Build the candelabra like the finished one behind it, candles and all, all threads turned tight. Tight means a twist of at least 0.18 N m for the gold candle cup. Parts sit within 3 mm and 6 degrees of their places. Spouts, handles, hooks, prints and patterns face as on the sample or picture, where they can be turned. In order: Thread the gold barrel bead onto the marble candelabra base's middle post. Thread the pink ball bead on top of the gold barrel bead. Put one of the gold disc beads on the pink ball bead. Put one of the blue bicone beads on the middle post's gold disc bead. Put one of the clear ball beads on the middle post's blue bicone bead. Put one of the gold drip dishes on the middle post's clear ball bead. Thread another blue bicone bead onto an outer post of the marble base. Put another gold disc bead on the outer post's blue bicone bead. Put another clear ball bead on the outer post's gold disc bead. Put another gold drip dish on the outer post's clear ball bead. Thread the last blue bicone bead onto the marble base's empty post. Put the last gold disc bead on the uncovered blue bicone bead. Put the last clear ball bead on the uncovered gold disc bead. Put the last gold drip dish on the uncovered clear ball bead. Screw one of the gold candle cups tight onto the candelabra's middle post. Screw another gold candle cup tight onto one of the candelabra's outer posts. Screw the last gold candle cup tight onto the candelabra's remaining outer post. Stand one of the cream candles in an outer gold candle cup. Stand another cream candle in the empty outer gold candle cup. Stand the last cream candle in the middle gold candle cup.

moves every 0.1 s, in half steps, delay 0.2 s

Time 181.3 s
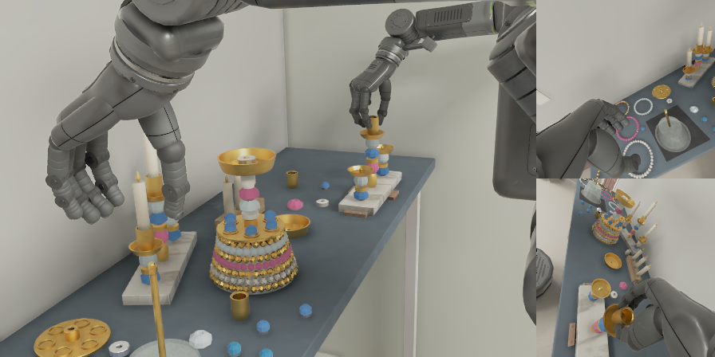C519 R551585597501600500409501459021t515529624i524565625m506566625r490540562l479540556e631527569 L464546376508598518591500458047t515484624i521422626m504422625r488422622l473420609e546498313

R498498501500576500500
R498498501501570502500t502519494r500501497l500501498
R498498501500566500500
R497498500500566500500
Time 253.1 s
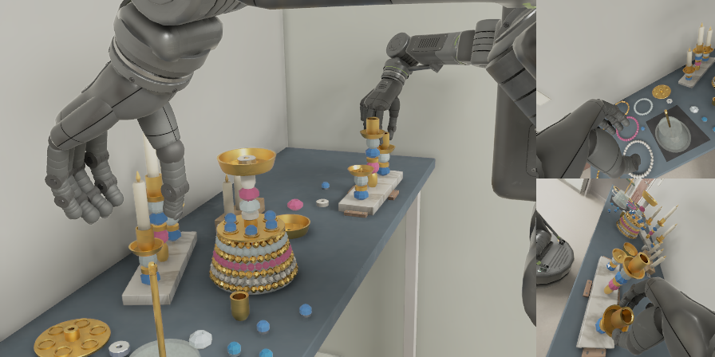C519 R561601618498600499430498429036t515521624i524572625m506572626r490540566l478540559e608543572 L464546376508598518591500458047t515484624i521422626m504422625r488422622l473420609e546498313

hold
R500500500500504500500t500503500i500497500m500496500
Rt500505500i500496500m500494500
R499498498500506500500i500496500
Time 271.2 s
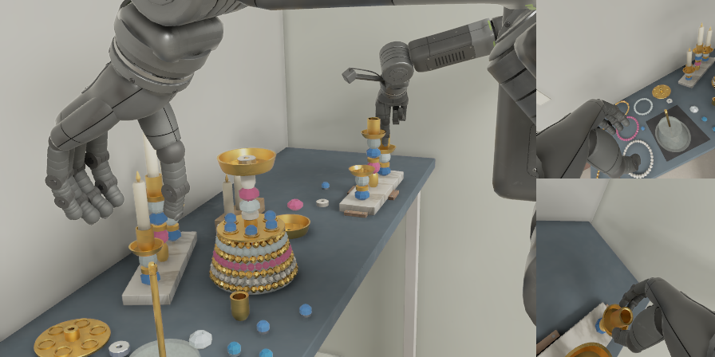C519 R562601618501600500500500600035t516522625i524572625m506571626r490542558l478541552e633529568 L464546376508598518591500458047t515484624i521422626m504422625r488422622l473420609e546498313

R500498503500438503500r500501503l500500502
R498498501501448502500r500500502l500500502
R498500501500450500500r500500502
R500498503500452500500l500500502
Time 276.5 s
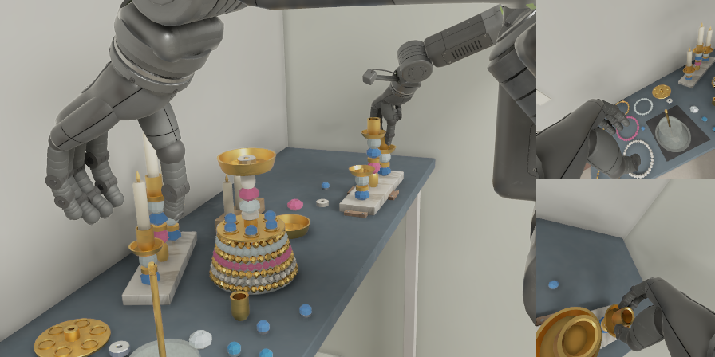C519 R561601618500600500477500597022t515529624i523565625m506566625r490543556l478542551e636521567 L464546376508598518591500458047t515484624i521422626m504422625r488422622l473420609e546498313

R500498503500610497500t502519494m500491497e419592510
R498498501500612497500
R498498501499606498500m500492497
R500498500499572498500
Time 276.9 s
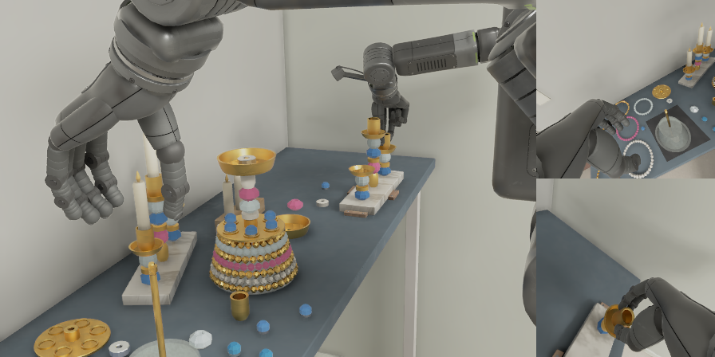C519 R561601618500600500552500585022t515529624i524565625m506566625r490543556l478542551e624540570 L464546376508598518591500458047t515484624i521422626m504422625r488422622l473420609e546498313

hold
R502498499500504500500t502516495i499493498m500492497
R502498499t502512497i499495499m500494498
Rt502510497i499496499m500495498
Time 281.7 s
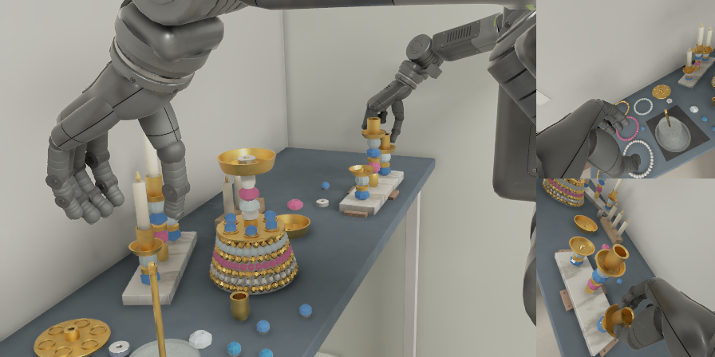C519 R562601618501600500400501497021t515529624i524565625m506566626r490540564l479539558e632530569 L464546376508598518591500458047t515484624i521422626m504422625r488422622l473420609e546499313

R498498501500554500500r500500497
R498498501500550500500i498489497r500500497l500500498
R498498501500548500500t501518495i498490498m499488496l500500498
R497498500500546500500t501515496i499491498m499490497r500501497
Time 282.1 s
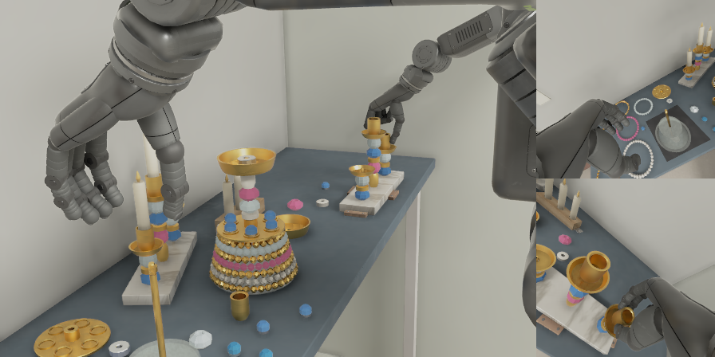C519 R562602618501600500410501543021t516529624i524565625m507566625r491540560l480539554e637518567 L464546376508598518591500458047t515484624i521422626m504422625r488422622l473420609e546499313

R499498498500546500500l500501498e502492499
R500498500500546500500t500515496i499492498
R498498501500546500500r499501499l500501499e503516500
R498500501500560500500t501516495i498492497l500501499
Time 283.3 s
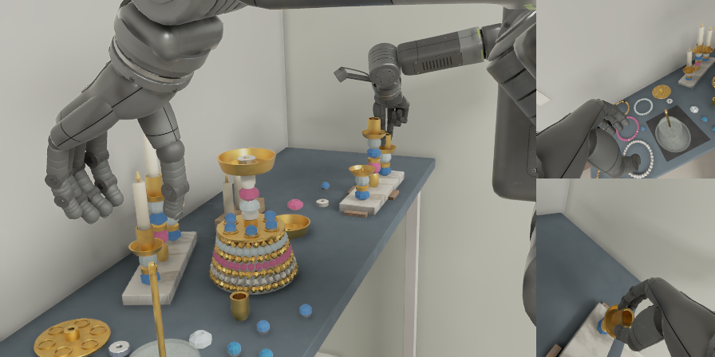C519 R561602618499600500544500590021t514528624i524563625m506565625r490543556l478542551e627537570 L464546376508598518591500458047t515484624i521422626m504422625r488422622l473420609e546499313

R499498498499548498500
R500498500499514498500
Rt502518495i499492498m499489496
Rt502514496i499494498m499491496
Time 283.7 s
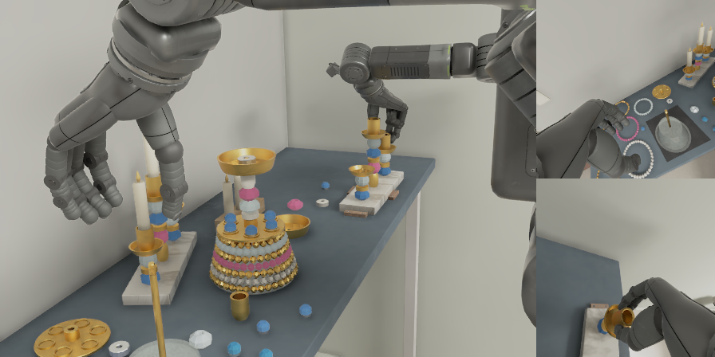C519 R561602618500600500582500557021t515528624i524564625m507565626r490543556l478542551e612549569 L464546376508598518591500458047t515484624i521422626m504422625r488422622l473420609e546499313

hold
Rm500492497
Rm500491497
R502496499
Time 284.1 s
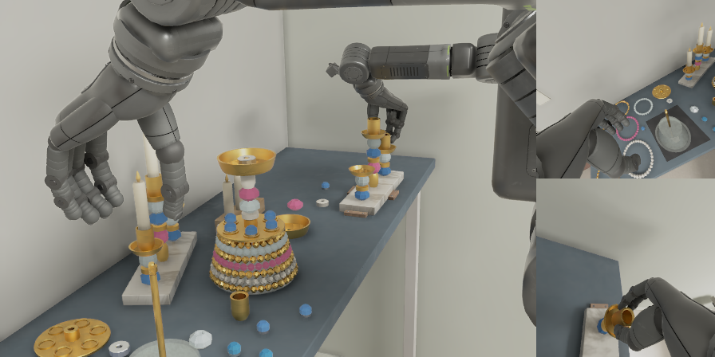C519 R561602618500600500582500557022t515528624i524564625m506565626r490543556l478542551e611549569 L464546376508598518591500458047t515484624i521422626m504422625r488422622l473420609e546499313

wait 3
R500498500500498500500t500509498i499496499m500495498
R498498501500492500500t500501500i500499500m500499500
R499496498500474500500t500499500i500501500m500501500
R499498498500450500500t500499500i500502500m500502500e548466503
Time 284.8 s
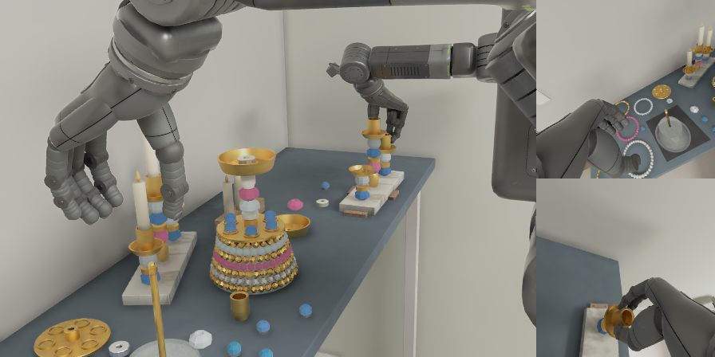C519 R561602618500600500582500557022t515528624i524564625m506565626r490543556l478542551e611549569 L464546376508598518591500458047t515484624i521422626m504422625r488422622l473420609e546499313

R500498500500422500500t500498500i500502500m500502500
R500498500500400500500t500498500i500503500m500503500
R500498497500392500500t499495500i500505500m500506500r500499502l500499501
R500500497500390500500r500498506l501498505
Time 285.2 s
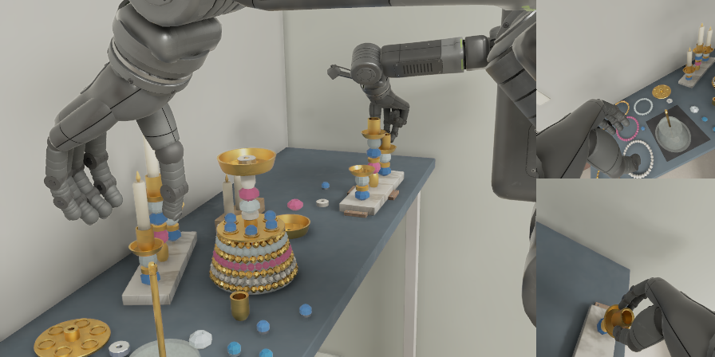C519 R561601618500600500558500581027t516525625i524566625m506567626r490543556l478542551e620543570 L464546376508598518591500458047t515484624i521422626m504422625r488422622l473420609e546499313

R500500497498388501500t499498500m500502499r500499504l500499504
R499498498498392501500i500501500r500497504l501498504
R499498498498412501500r500498504l501498503
R498498501500434503500l501499503
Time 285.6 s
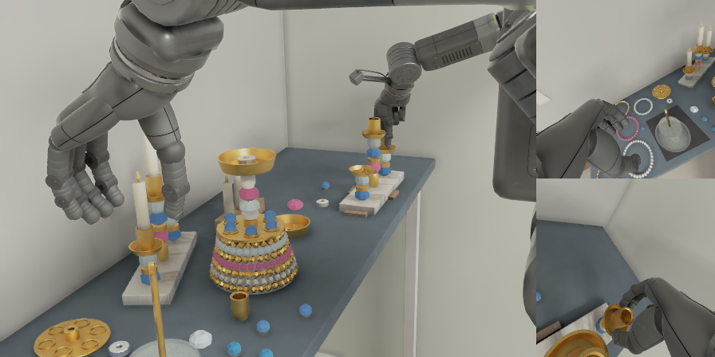C519 R562602618501600500484500599036t515521625i524571625m506572626r490541560l478540555e635525568 L464546376508598518591500458047t515484624i521422626m504422625r488422622l473420609e546499313

R497498502500444503500
R500498503500448500500r500501502l500500501
R500500503500450500500l500500501
R498498501500454500500
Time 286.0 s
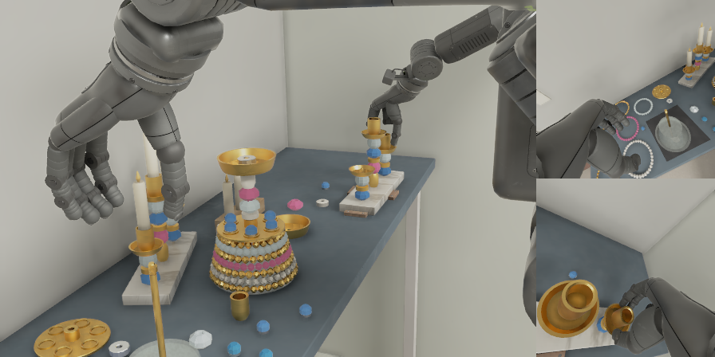C519 R562601617500600499436500577036t515521625i524572625m506572625r490539564l479539558e638516566 L464546376508598518591500458047t515484624i521422626m504422625r488422622l473420609e546499313

R497500500500454500500
R497498500500454500500
R497500500500452500500
R497500500500442500500
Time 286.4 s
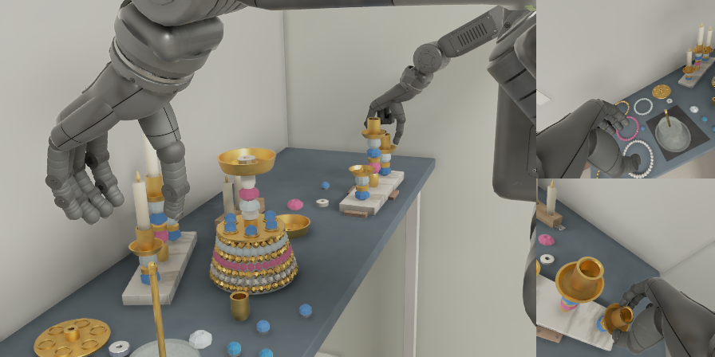C519 R562601618500600500414501551036t515521625i524572625m506572625r490540566l479539559e638516566 L464546376508598518591500458047t515484624i521422626m504422625r488422622l473420609e546499313

R497500500500430500500
R497498500501420502500
R497498500500406500500
R497500502500396500500
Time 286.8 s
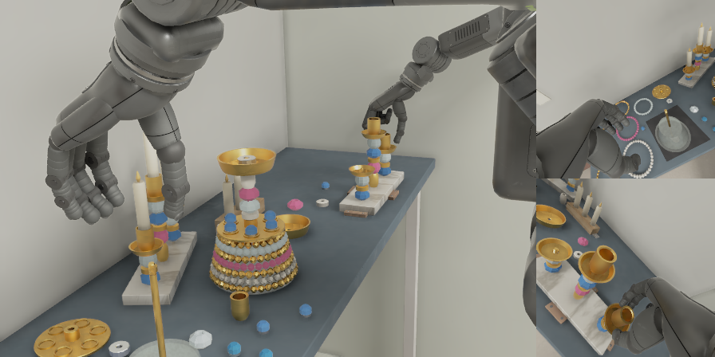C519 R562601618500600500401500513036t515521625i524572625m506572625r490540566l479539559e636523567 L464546376508598518591500458047t515484624i521422626m504422625r488422622l473420609e546499313

R498502501502394499500
R500502500500402497500
R498498497500434497500
hold
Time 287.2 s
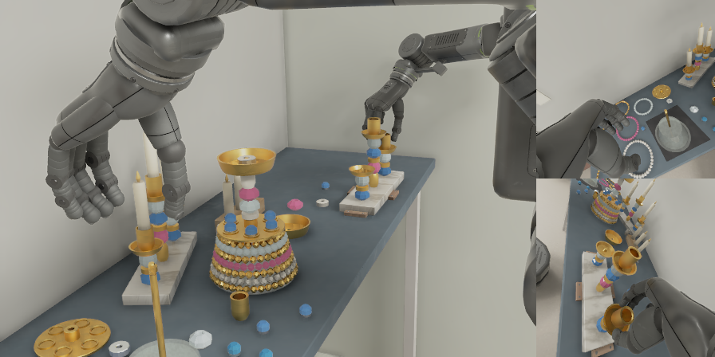C519 R562601618499600500416499446036t515521625i524572625m506572625r490540566l479539559e620539571 L464546376508598518591500458047t515484624i521422626m504422625r488422622l473420609e546499313

R503498500500494497500
R503498500
hold
Rt500503500i500498500m500498500
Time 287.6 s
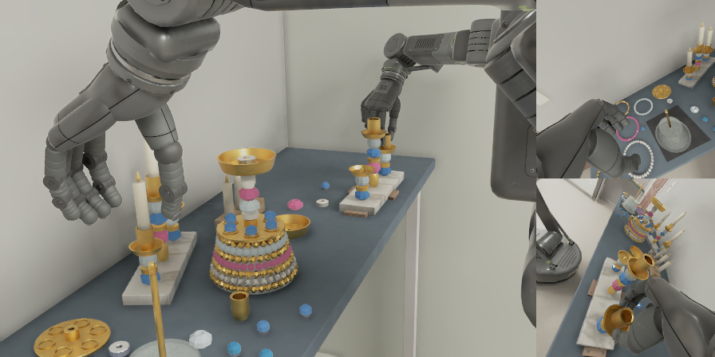C519 R562601618499600500435500424036t515521625i524572625m506572625r490540566l479539559e607542572 L464546376508598518591500458047t515484624i521422626m504422625r488422622l473420609e546499313

R497500500502504499500t500506500i500495500m500495500
R497498500500506500500t500506500
R499498498500506500500t500505500i500495500m500495500
R499498498500508500500t500501500i499500500m500499500
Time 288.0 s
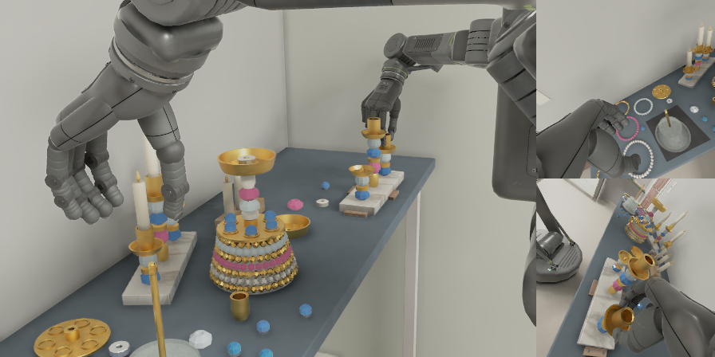C519 R562601618500600500435500424031t515524625i524570625m506570625r490540566l479539559e607542572 L464546376508598518591500458047t515484624i521422626m504422625r488422622l473420609e546499313

R499500498500524500500t501508498i499497499m500497499r500500499
R499500498500548500500t502516495i499494498m500494497r500500497l501501498e573480496
R499498498500576500500t502522493i499491497m500491496
R499498498500596500500t502520494r500500497l501500497
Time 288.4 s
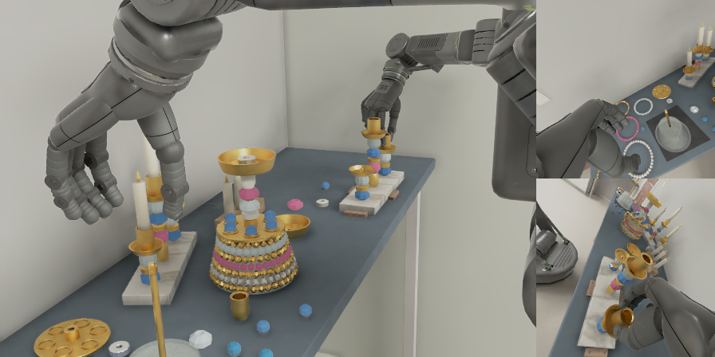C519 R562601618500600500428500431025t515527625i523566625m506567625r490540566l479539559e611542571 L464546376508598518591500458047t515484624i521422626m504422625r488422622l473420609e546499313

R498496497500606500500t502520494i499490498m499490497r500500497l500500498
R497496500501606502500l500500498
R497498500501586502500r500500497l500500498
R497498500501566502500
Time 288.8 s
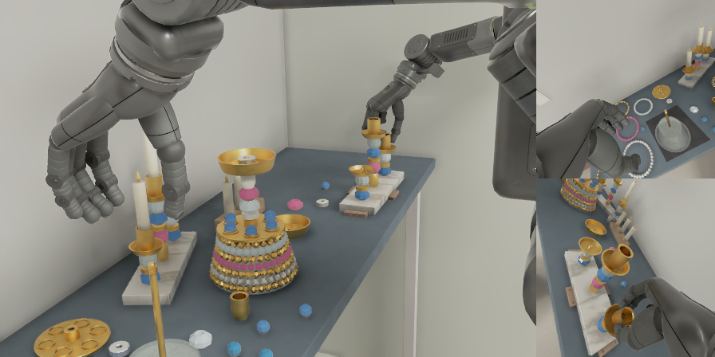C519 R562602618501600500401501486022t515529624i523566625m506566625r490540562l479539556e632530569 L464546376508598518591500458047t515484624i521422626m504422625r488422622l473420609e546498313

R497498500500552500500r500501497l500501498
R498498501500548500500t502518494i499491497l500501498
R498498501500546500500t501513496i499493498m500493497r499501498l500501498
R497498500500546500500r499501498
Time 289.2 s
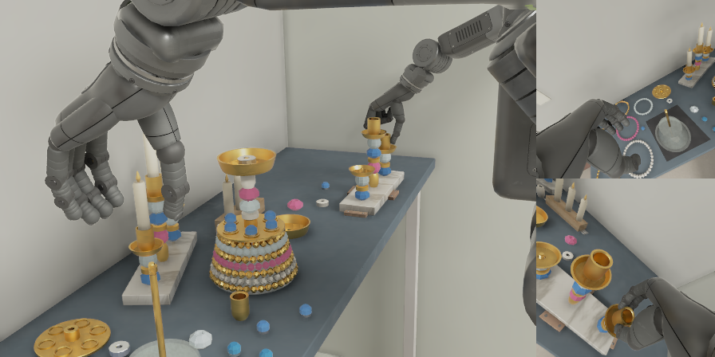C519 R562602617500600500407500537021t515529624i524565625m506566625r491540559l479540554e637518567 L464546376508598518591500458047t515484624i521422626m504422625r488422622l473420609e546498313

R497498500500546500500l500501499
R497498500500546500500t502514496r500501499e506506498
R498498501500546500500r500502499l500501499
R498498501500554500500
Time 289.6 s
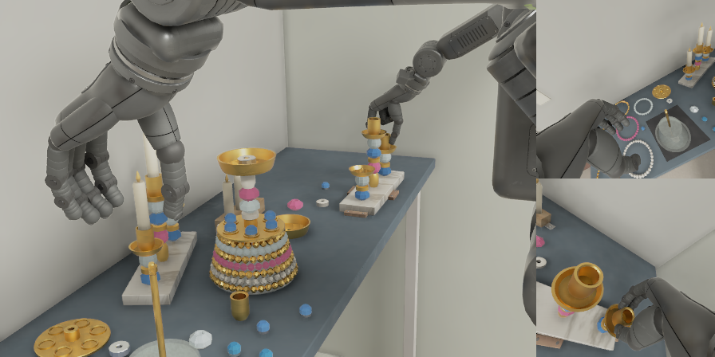C519 R562602617500600500424500565022t514529624i524565625m506566625r490542556l478541552e637513566 L464546376508598518591500458047t515484624i521422626m504422625r488422622l473420609e546498313

R498498501500574500500
R496498501500592500500
R497498502500604500500t501517495i498491497m500492497
R497498502500610500500t501519494i498490497m500491497e448596515
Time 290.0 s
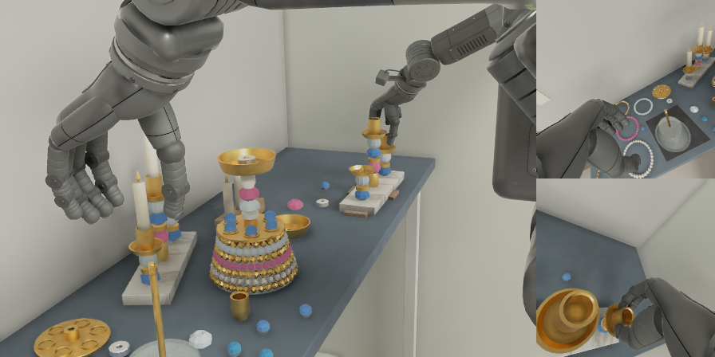C519 R562602617500600499455501590022t515529624i524566625m506566625r490543556l478542551e637518567 L464546376508598518591500458047t515484624i521422626m504422625r488422622l473420609e546498313

R497498502502612499500t502520494m500490497
R498498501500610497500
R498498501499608498500
R500498500499600498500
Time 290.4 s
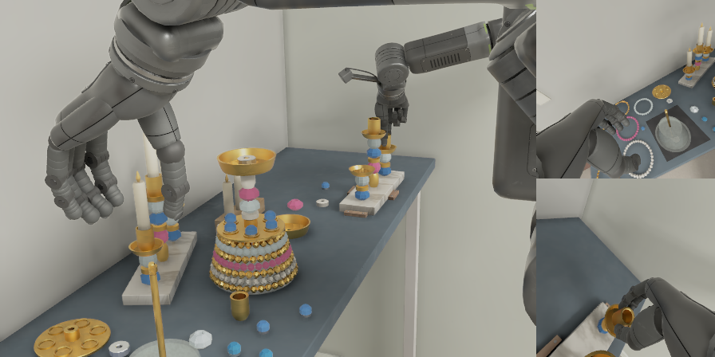C519 R561602618499600500530500595022t515529624i523565625m506566625r490543555l478542551e628536569 L464546376508598518591500458047t515484624i521422626m504422625r488422622l473420609e546498313

R499498498499564498500
hold
hold
hold
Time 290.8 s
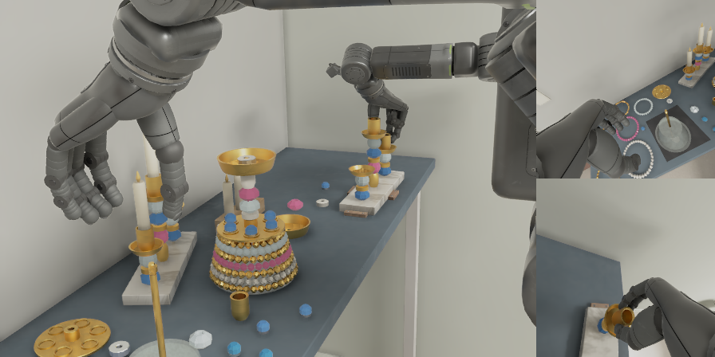C519 R561602618500600500582500558021t515529624i523565625m506566625r490543555l478542551e611549569 L464546376508598518591500458047t515484624i521422626m504422625r488422622l473420609e546498313

hold
R499498498500498500500t501514496i499493498m500493497
R499498498500492500500t500504499i500498499m500498499
R499498498500472500500t500499500i500501500m500501500
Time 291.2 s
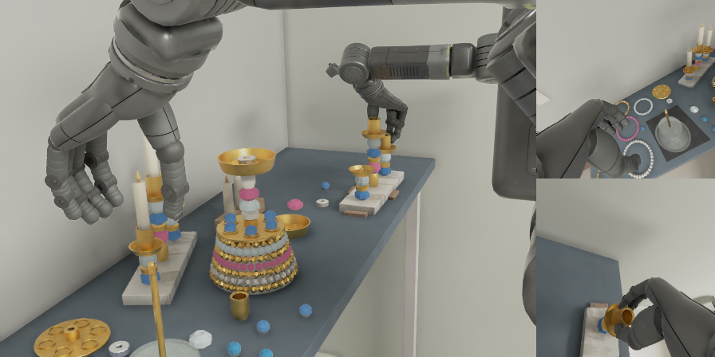C519 R561602618500600500582500557022t515529624i523565625m506566625r490543555l478542551e611549569 L464546376508598518591500458047t515484624i521422626m504422625r488422622l473420609e546498313

R500498500500448500500t500499500i500501500m500501500
R502498499500422500500t500498500i500502500m500502500
R502498499500402500500t500498500i500502500m500502500
R502498499500392500500t500494500i500505500m500505500r500499502l500499501
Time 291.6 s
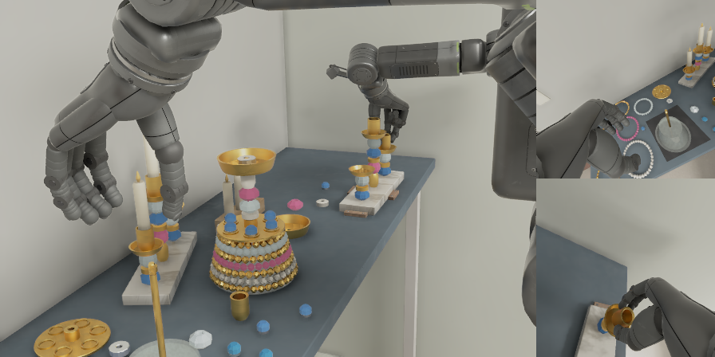C519 R561602618500600500565500576025t515527625i524567625m506568625r490543555l478542551e616547570 L464546376508598518591500458047t515484624i521422626m504422625r488422622l473420609e546498313

R502498499500388500500i500503500m500503500r500498504l500498504
R500498500498390501500t500497500i500502500r500497505l501497504
R500498500498394501500i500501500r500499506l501499505
R500498500500412503500
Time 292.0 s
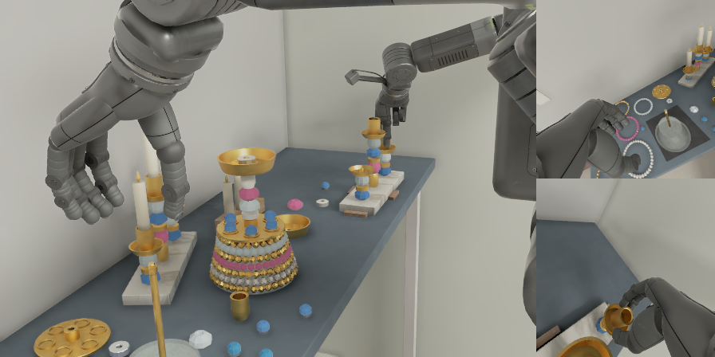C519 R562602618501600500494500600035t515522625i524571625m506572625r490542558l478540553e632530569 L464546376508598518591500458047t515484624i521422626m504422625r488422622l473420609e546498313

R498498501500434503500r500501503l501500503
R498500501498446501500r500500502l500500502
R500498503500448500500r500500502l500500502
R500498503500450500500
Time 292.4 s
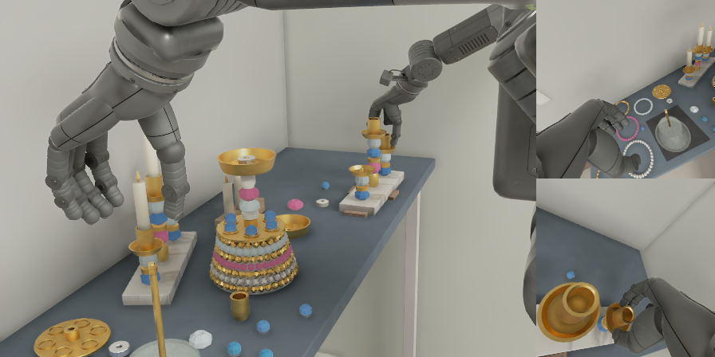C519 R562602617500600500440500580035t515522625i524572625m506572625r490541564l479539558e637516566 L464546376508598518591500458047t515484624i521422626m504422625r488422622l473420609e546498313

R498498501500452500500r500499501
R497500500500454500500r500499501
R497500500500454500500
R497500500500452500500
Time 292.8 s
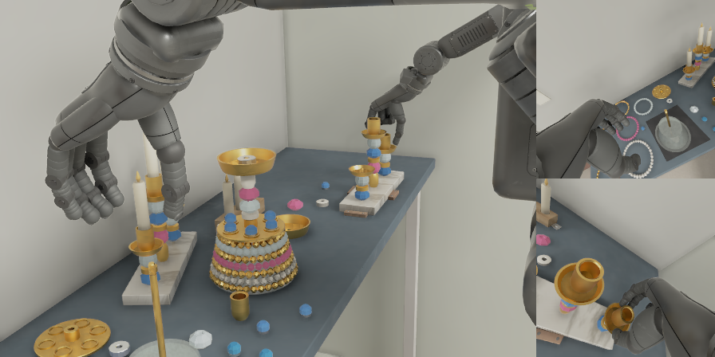C519 R562602617500600500416501554035t515522625i524572625m506572625r490540566l478539559e638514566 L464546376508598518591500458047t515484624i521422626m504422625r488422622l473420609e546498313

R497500500500440500500
R497498500500430500500
R497498500500422500500
R498498501500408500500
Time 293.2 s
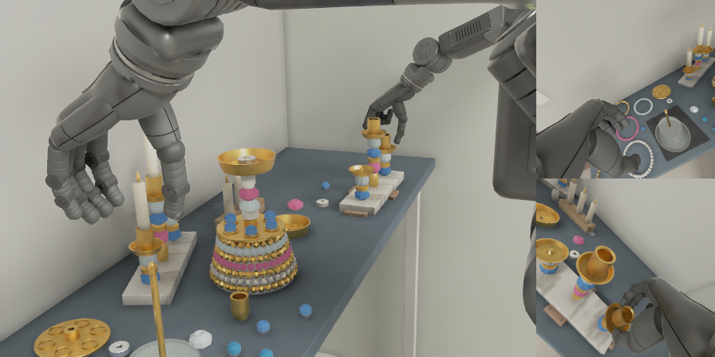C519 R562602618500600500402500519035t515522625i524572625m506572625r490540566l478539559e637520567 L464546376508598518591500458047t515484624i521422626m504422625r488422622l473420609e546498313

R498500501500398500500
R498502501500396500500
R498502501500402497500
R498498497500434497500
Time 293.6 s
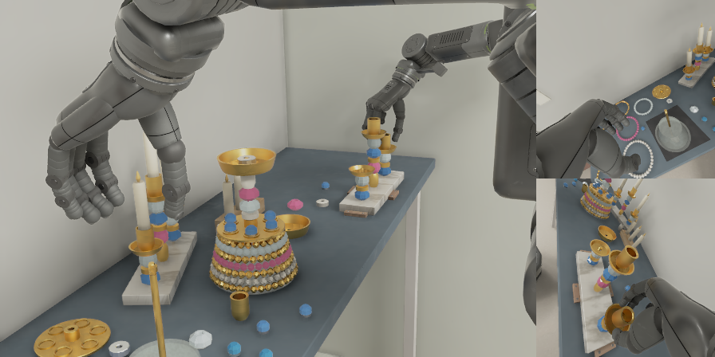C519 R562601618499600500411499454035t515522625i524572625m506572625r490540566l478539559e626536570 L464546376508598518591500458047t515484624i521422626m504422625r488422622l473420609e546498313

hold
R503498498500494497500
hold
hold
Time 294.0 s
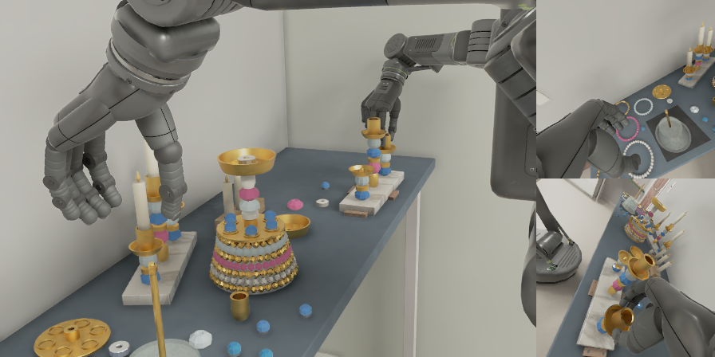C519 R562602618500600500435500424035t515522625i524572625m506572625r490540566l478539559e608543572 L463546376508598518591500458047t515484624i521422626m504422625r488422622l473420609e546498313

R497500502500504500500t500503500i500498500m500498500
R494498502500506500500t500505500i500495500m500495500
R496498501500506500500t500505500m500495500
R497498500502506499500t500505500i500495500m500495500
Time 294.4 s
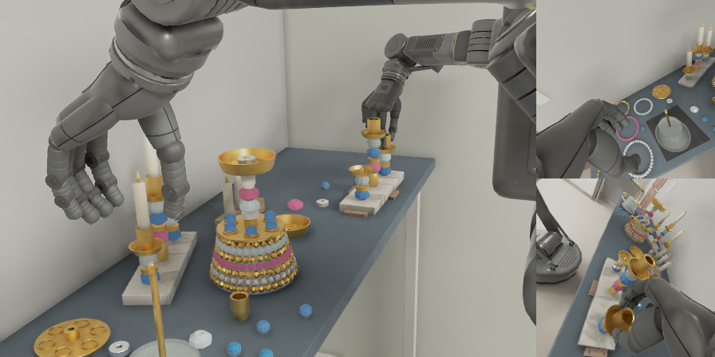C519 R562602618499600500434500425033t515523625i524571625m506571625r490540566l478539559e607543571 L464546376508598518591500458047t515484624i521422626m504422625r488422622l473420609e546498313

Rt500505500i500495500m500496500
R500498500500508500500t500507498i499498499m500497498r500500499e514492502
R500500500500528500500t501515495i499495498m500494497r500500497l501500498
R498500501500552500500t502521493i499492497m500491496
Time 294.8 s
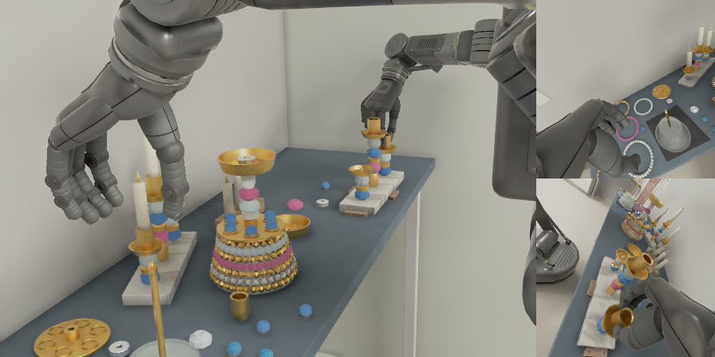C519 R562601618500600500431500427024t515527625i524565625m506566626r490540566l478539559e609543571 L464546376508598518591500458047t515484624i521422626m504422625r488422622l473420609e546498313

R500498500500582500500t502519494r500500497l501500497
R499498498501602502500t502519494i499491497m500489496r500500497
R498496497501600502500r500500497l501500498
R499498498498586501500i498491498r500500497l500500498
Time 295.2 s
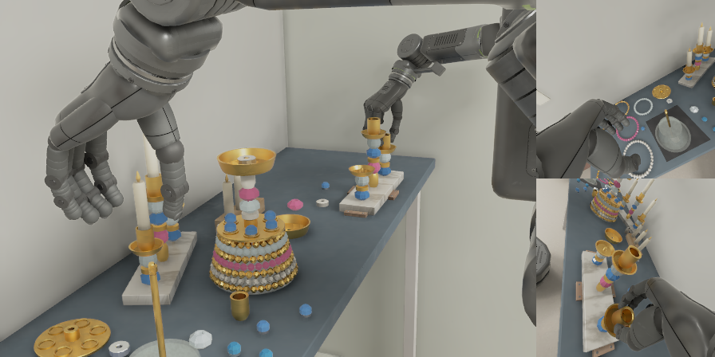C519 R562602618501600500407501464021t515529624i524565625m506566625r490540563l479539557e623538570 L464546376508598518591500458047t515484624i521422626m504422625r488422622l473420609e546499313

R497498500498578501500
R497498500500568500500r500501497l500500498
R497498500503556500500
R497498500500548500500l500501498
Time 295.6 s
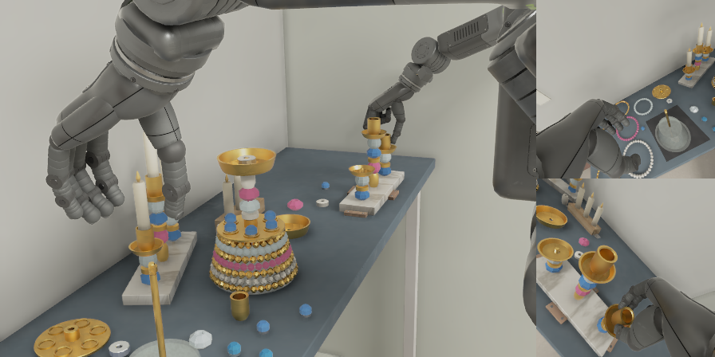C519 R562602618500600499403500525021t515529624i524565625m507566625r490540559l479539554e636522567 L464546376508598518591500458047t515484624i521422626m504422625r488422622l473420609e546499313

R497498500500546500500
R497498500500544500500r499501499
R497498500500546500500e502496499
R497498500500550500500r500501499l500501499
